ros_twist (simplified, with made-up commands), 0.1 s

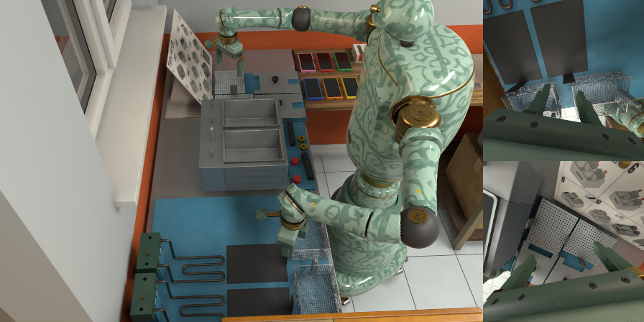R 587 -340 192, 0 0 -100, 70 -71 0, 110. L 383 432 139, 1 0 -100, -34 -94 0, 50. Base. Camera 490 1076 1226, 3 -66 -75, -100 -3 -1

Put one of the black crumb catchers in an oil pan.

right_twist: {linear: {x: 0.000, y: 0.000, z: 0.000}, angular: {x: 0.00, y: 0.00, z: 0.00}}
right_gripper: {position: 0.110}
left_twist: {linear: {x: -0.008, y: 0.228, z: -0.030}, angular: {x: -0.01, y: 0.01, z: 0.69}}
left_gripper: {position: 0.050}
cmd_vel: {linear: {x: 0.000, y: 0.000}, angular: {z: 0.00}}
